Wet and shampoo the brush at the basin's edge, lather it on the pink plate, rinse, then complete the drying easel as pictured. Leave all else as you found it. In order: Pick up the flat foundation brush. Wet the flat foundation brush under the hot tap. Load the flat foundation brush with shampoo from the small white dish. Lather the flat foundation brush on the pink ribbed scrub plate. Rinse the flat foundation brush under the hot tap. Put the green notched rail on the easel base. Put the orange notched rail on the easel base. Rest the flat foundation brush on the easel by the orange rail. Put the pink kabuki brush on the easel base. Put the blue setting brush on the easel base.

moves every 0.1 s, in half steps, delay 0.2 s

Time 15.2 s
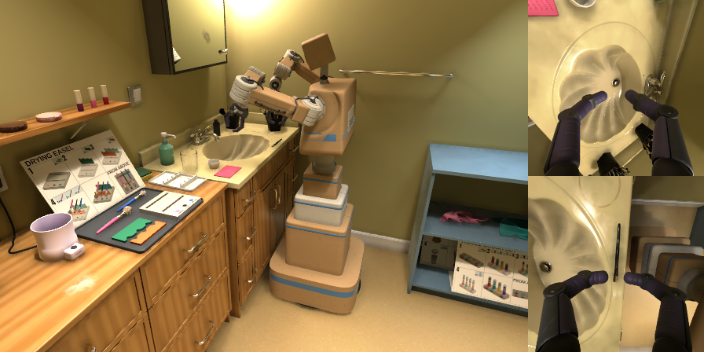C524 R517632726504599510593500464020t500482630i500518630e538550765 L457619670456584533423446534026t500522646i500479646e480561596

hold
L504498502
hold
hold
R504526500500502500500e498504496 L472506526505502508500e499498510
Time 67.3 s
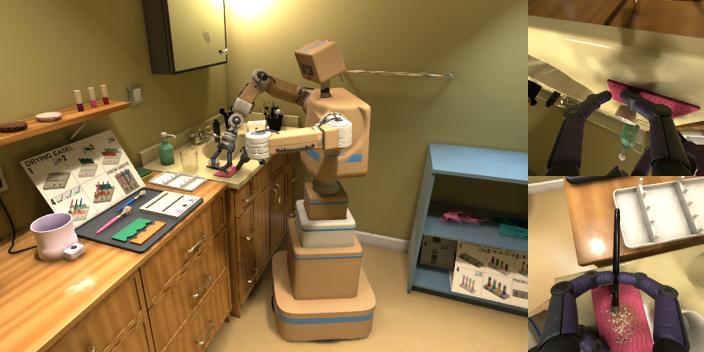C524 R444648607466583455420500560003t500490630i500510630e493564682 L468652628456571555462540417012t500514646i500486647e496595536

R514496493
R460498529 Lt500509503
R489500509
R544498471
R515496493t500510493i500485490
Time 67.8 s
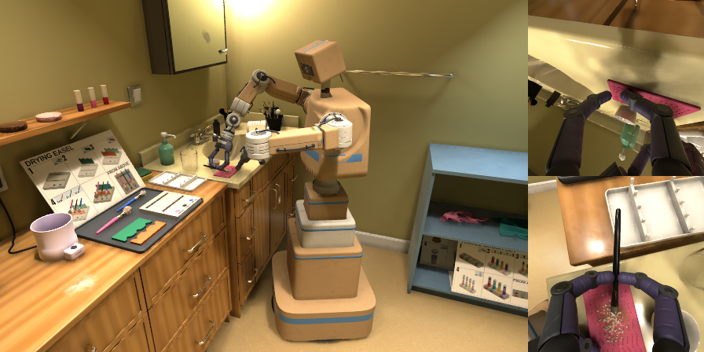C524 R441648609466583455420500560003t500490630i500510630e493564681 L468652629456571554462540417012t500514645i500486647e496595536

R458496531t500508495i500488493
R489498511t500510494i500485491 Lt500508503
R546498470t500508495i500488493
R514496493i500488492
R460498531
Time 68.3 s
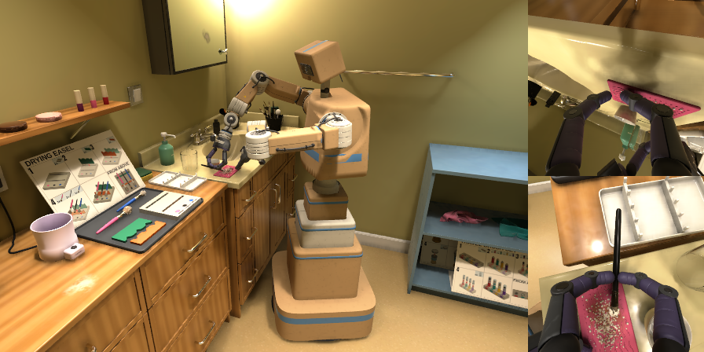C524 R444648607467583455420500560003t500490630i500510630e494563680 L468652629456572554462540417012t500514645i500486647e496595536

R489500511
R544498471 Lt500508503
R514496493
R460496531
R491498511e500502498
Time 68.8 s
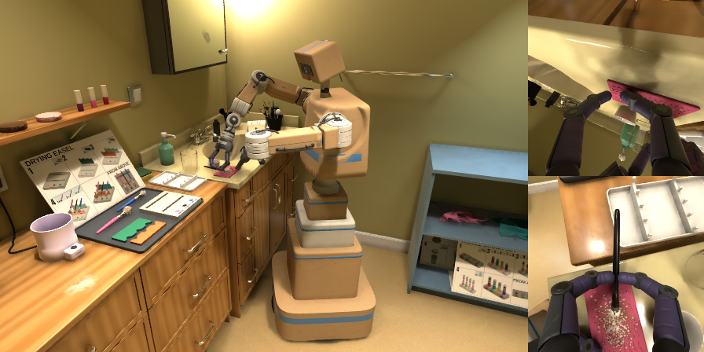C524 R447648605467583455419500559003t500490630i500510630e494563681 L468652628456571554462540417012t500514646i500486647e496595536

R544498471e506492477 Lt500508503
R514498493e501500492
R458498531
R489498511
R544498471
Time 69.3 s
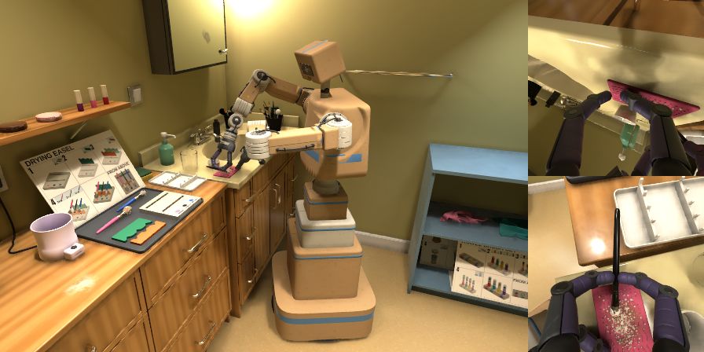C524 R444648607466583455420500560003t500490630i500510630e494563681 L468652628456571554462540417011t500514646i500486647e496595536

R513496491
R460498531
R489498513
R544498473
R515496491
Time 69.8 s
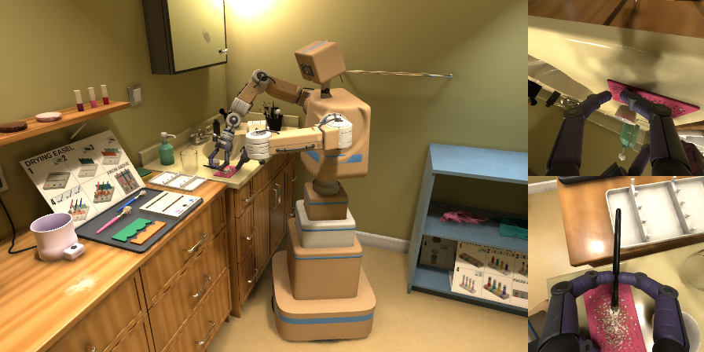C524 R441648609466583455420500560003t500490630i500510630e493564681 L468652628456571554462540417011t500514646i500486647e496595536

R460498531
R491498511 Lt500508502
R546498470
R513496491
R460498529
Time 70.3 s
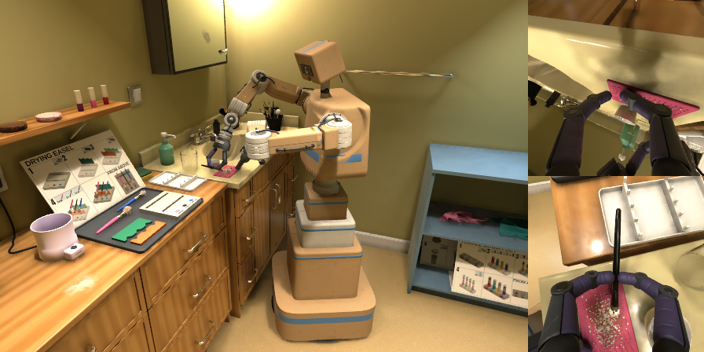C524 R444648607467583455420500560003t500490630i500510630e494563680 L468652628456572554462540417011t500513646i500486647e496595536

R491498511
R546498470
R514496493 Lt500509503
R460498531
R489498511
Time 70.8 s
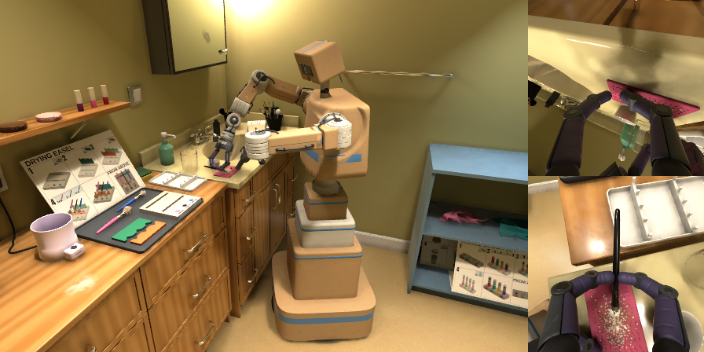C524 R447648605467583455420500559003t500490630i500510630e494563680 L468652628456571554462540417012t500514645i500486647e496595536

R544498471
R514496493
R460498531
R491498511
R544496471
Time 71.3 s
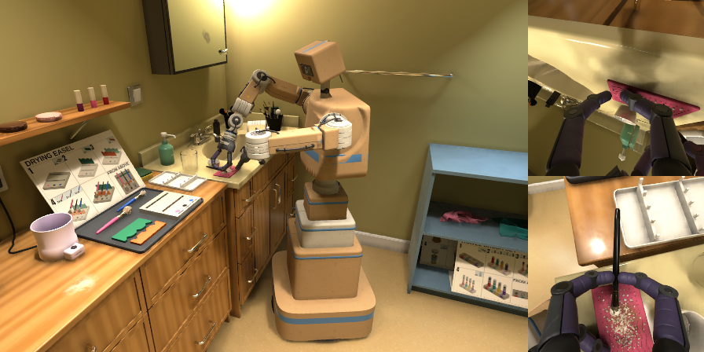C524 R444648607466583455420500560003t500490630i500510630e493564682 L468652628456571555462540417012t500514645i500486647e496595536

R513496491
R453498536 Lt500509504
R449500542
R481498517
Lt500509503
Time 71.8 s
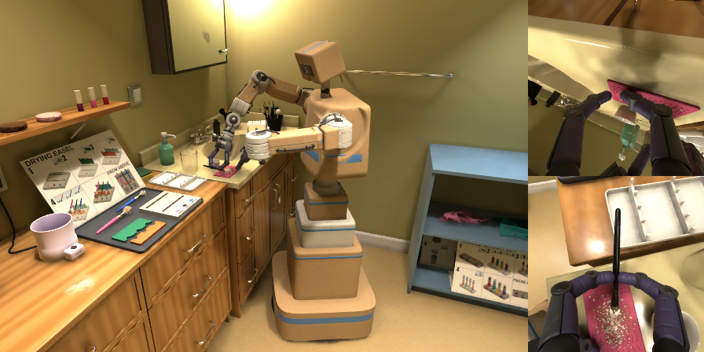C524 R440648610466583455420500560003t500490630i500510630e493565683 L468652628456571554462540417011t500514646i500486647e496595536

hold
R502492500 Lt500514502i500495500
R502468500 Lt500518502i500493500
R502442502498502500500e514464501 Lt500519502
R500438506494512498500e513466509 Lt500519503
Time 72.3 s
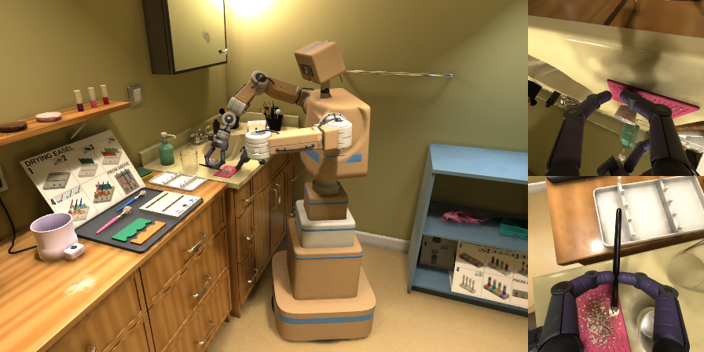C524 R439647611467583455420500560003t500490630i500510630e493563684 L468652629456571554462540417014t500515645i500484647e496595536

R499448510488524495500e508478519 Lt500518503
R497464512481534493500 Lt500517503
R497474514479542492500 Lt500517503
R497478516477546492500t500510493i500485491 L502506494
R495476518475548492500t500511492i500483489 L502502494t500518504
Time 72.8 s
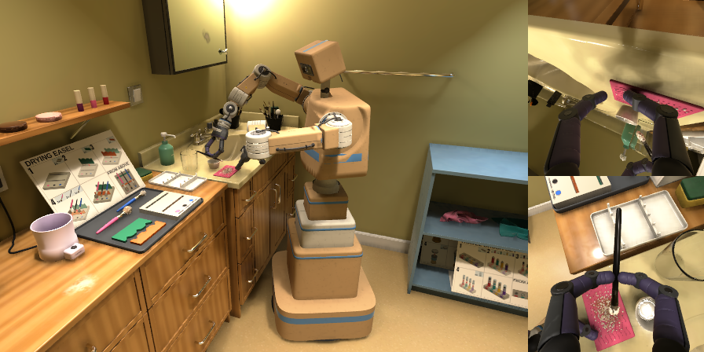C524 R438635613460579454434510574003t500490630i500510630e496557689 L468652629456571555461540417023t500519644i500479647e496595536

R497476516475548492500t500513491i500481487 L502488494
R497478514477546494500t500514489i500479484 L500470494498500500500
R497478516477548494500t500516488i500477482 L491454491494504502500t500510502
R497476516477548492500t500516487i500476481 L483446487491508509500t500495500
R497476516475548492500 L464456475479512518500t500488499
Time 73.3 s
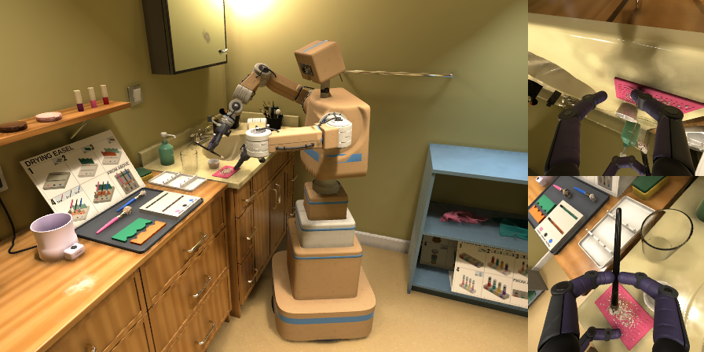C524 R436629618446573458473533591003t500490630i500510630e496556694 L468647628456572554461539417040t500535648i500479647e496590536

R497478516477546492500 L443472462470518524500t500487498
R497476516477548492500 L432480455464522529500
R497476514477548494500 L430484451464522529500
R497478514477548494500 L430486451464522531500e504472498
R497480514477544494500e504494478 L432486453464522531500
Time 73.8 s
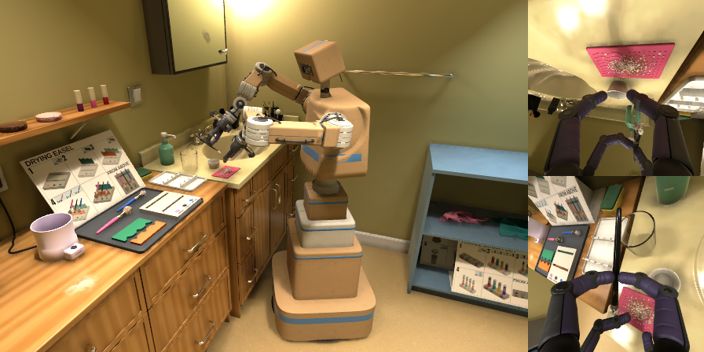C524 R434623623435569469517553583003t500490630i500510630e497555693 L454639619450574544443509418027t500522646i500479647e497580535

R499486508486526495500 L432484455462522531500
R500492504496510498500 L437484457466522529500
Rt500515489i500477484 L460490471477514518500
Rt500512492i500482488 L489496491492504507500
Rt500508494i500487492
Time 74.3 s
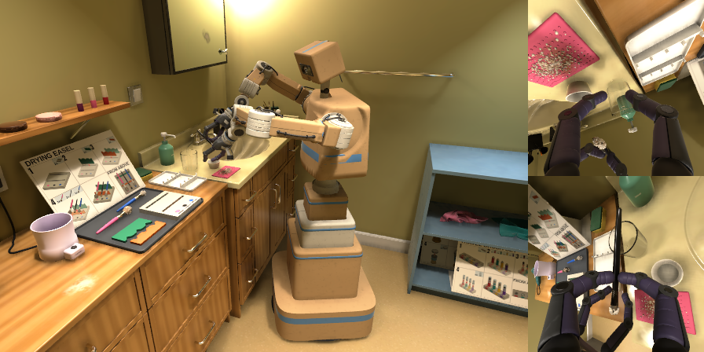C524 R433620626430568478539562568003t500490630i500510630e498554690 L435636606438572532430468436026t500522646i500479647e498575534

Ri500488493
hold
hold
B499496496
B496485482
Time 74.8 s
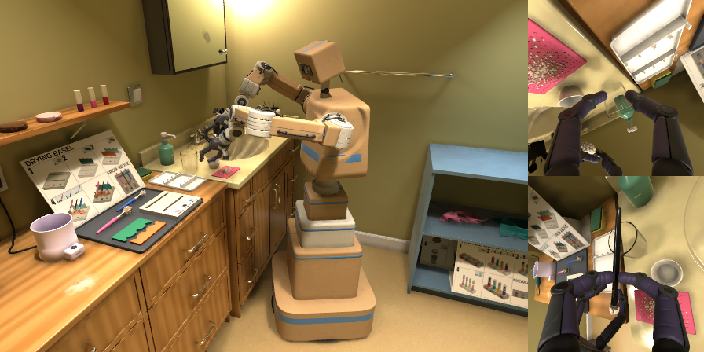C524 R433620626430568478539562568003t500490630i500510630e498553690 L434636606437571531430466437026t500522646i500479647e498575534

B491471464
B487461451
B486455445
B487458448
B490468460
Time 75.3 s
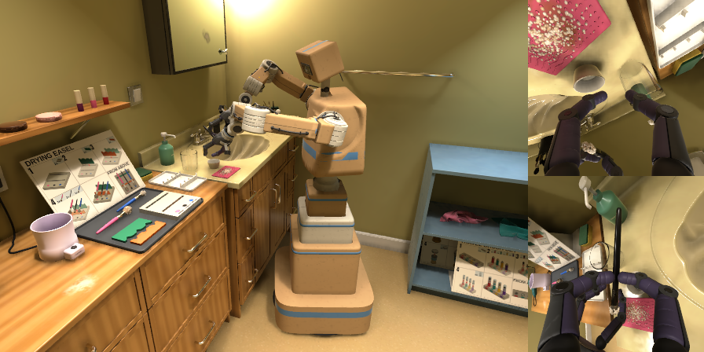C524 R438620656428568486546562563003t500490630i500510630e513553716 L437636636441571538423466445026t500522646i500479647e491575562

B495482478
B500489487
B505481479
B510468464
B513457452
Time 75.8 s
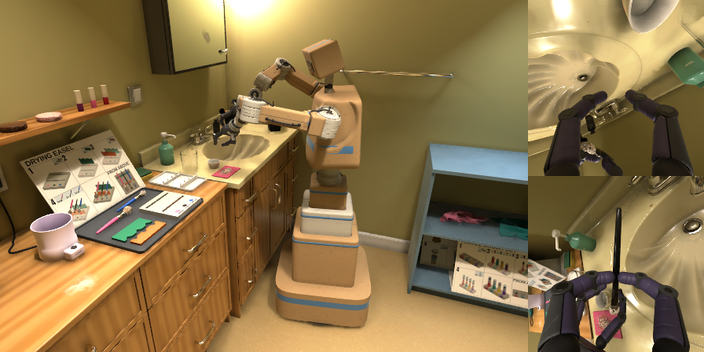C524 R446620682427568494553562558003t500490630i500510630e524554733 L442636663446571545418467454026t500522646i500479647e487575583

L505496512 B513453448
B512457453
B510467463
B506482478
hold
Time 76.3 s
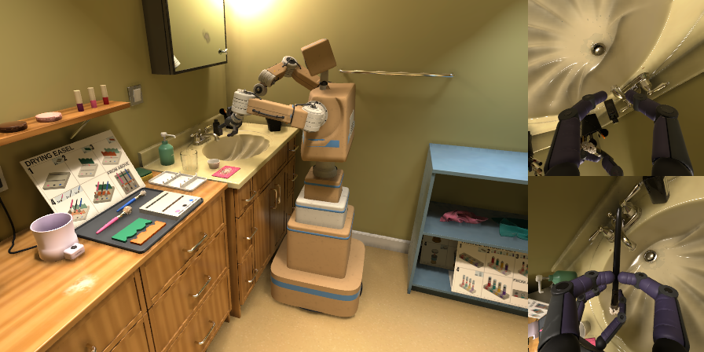C524 R453620730427568506562562548003t500490630i500510630e539553765 L447636712454571553411466469026t500522646i500479647e476575622

hold
hold
hold
hold
hold
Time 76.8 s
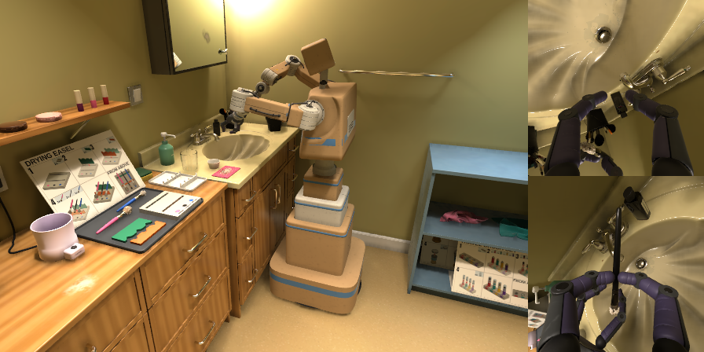C524 R454620735427568508564562546003t500490630i500510630e540553767 L448636717456571555410466471026t500522646i500479647e476575626

hold
R502526504490520501500 L465492493491510519500
R501556512478540502500 L427488486483520537500
R497570514476546504500 L410486483479524544500
R495568514478542504500t500509494i500485490 L412484483479524544500
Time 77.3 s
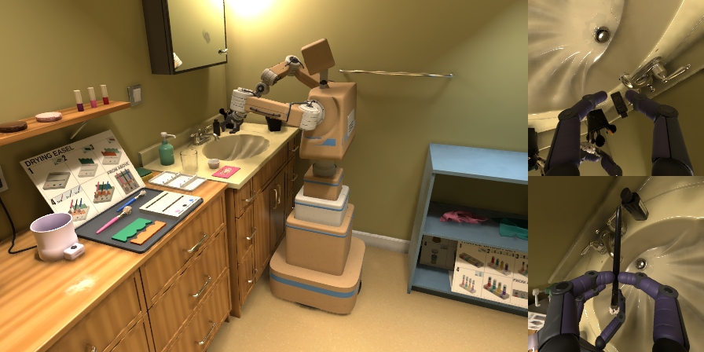C524 R455624736428569512567564537003t500490630i500510630e537557765 L442635716452569554413457477026t500522646i500479647e476575625

R491564515482536503500t500511493i500483488 L412484483479524546500
R483562515486528501500t500510493 L412484483479524546500
R473560516492516501500t500508495i500486491 L417488484479522544500e500504502
R467558517496508500500 L423494490483520539500
R465558517t500510493i500484489 L434506501488514529500
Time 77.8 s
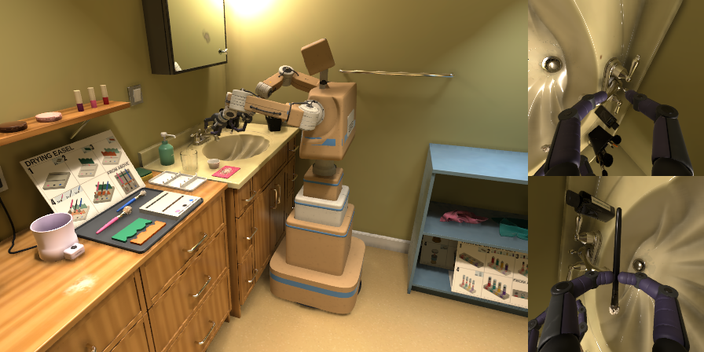C524 R451642741433571523573569501003t500490630i500510630e530571761 L417632712438558553435424506026t500522646i500479647e476574623

R465550515500500502500t500512492i500482487 L447520510493508519500
R479528510t500513491i500479485 L461528519497504510500
Rt500515489i500477482 L472532524
Rt500514490i500478484 L480526522
Rt500511493i500483488 L483520519
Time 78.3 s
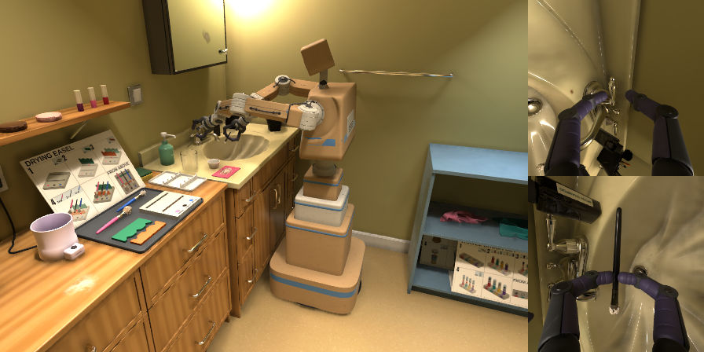C524 R442655744433571524573569499003t500490630i500510630e527580758 L401637714433551555451415519026t500522646i500479647e476583631

Rt500507495i500487492 L483516517
L485512515
L495506508
L502500502
hold
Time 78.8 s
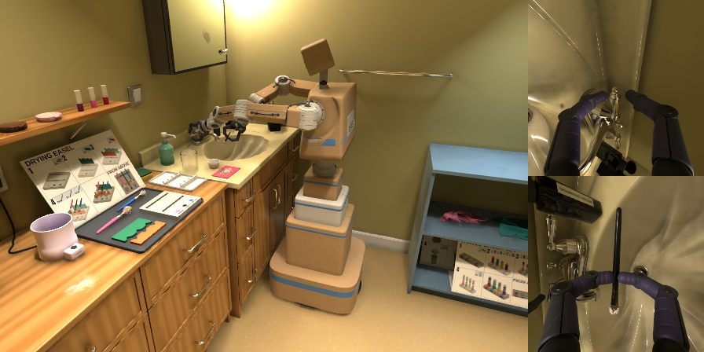C524 R442655744433570524572569499003t500490630i500510630e527580758 L395642719433550555451415519026t500522646i500479647e479591640

L504496498
hold
hold
hold
hold
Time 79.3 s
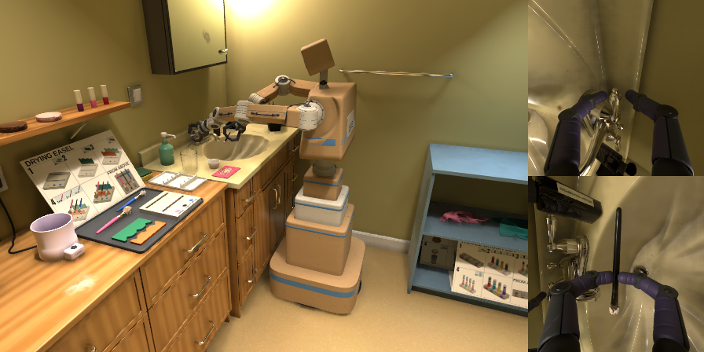C524 R442655744433570524572569499003t500490630i500510630e527580758 L395643719433550555452415519026t500522646i500479647e479591640

R504498502 L506496500
L508496499
R504498502
hold
hold
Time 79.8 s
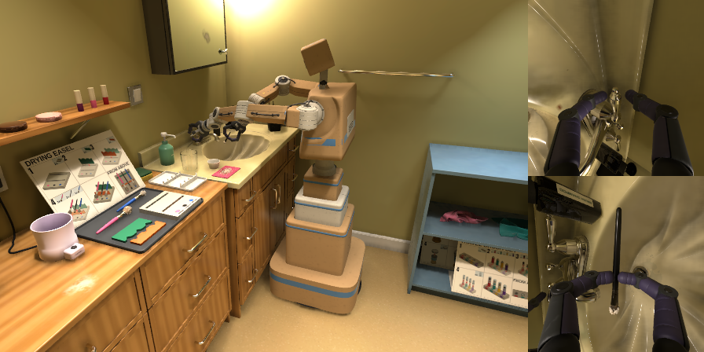C524 R442655744433570524572569499003t500490630i500510630e527580759 L396643720433550555452415519026t500522646i500479647e479590640

L500498502t500495500i500505500
L498500504
L500500502t500495500i500505500
L502500500t500495500i500505500
R500498500 Lt500495500i500505500
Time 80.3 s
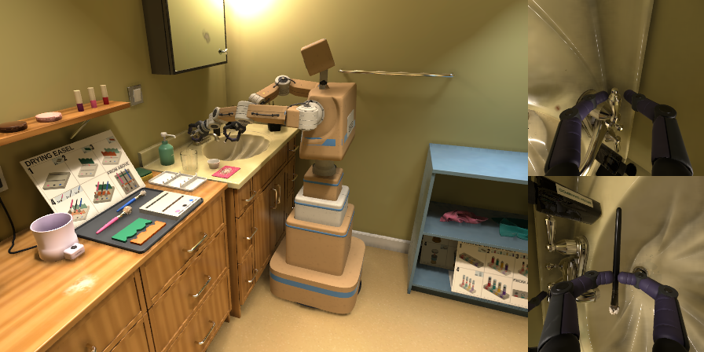C524 R442655745433570524572569499003t500490630i500510630e527580759 L395643720433550555451415519019t500518646i500483647e480592642

R498500502 L506496498t500495500i500505500
R492502505 Lt500495500i500505500
R486502505 L508494495t500495500i500505500
R480504506 L510496495502498498500t500495500i500505500
R479508508500498500500 L510496495506496496500t500495500i500506500
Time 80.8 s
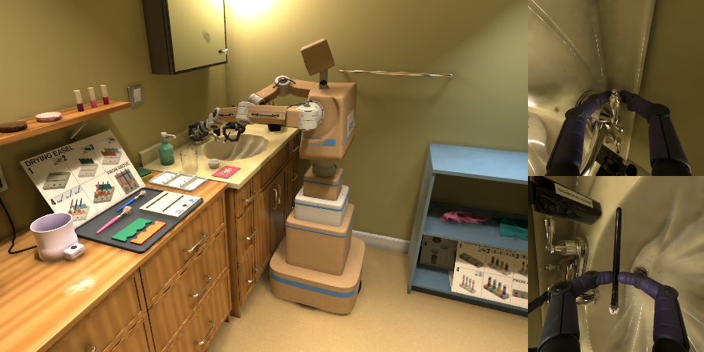C524 R441656745433570524572569499003t500490630i500510630e527582758 L395643721433550555452415519005t500511646i500489647e480592642

R477510510 L514496495510494493500t500494497i500508496
R475508510 L518498495513492489500t500483491i500522487
R475506508t500508495i500486491 L526498494519486485500t500473483i500534476
R477506508502500502500t500510493i500484488 L532498494525482480500t500471481i500535474
R488502505t500507495i500487491 L532496498530478476500t500475484i500533476
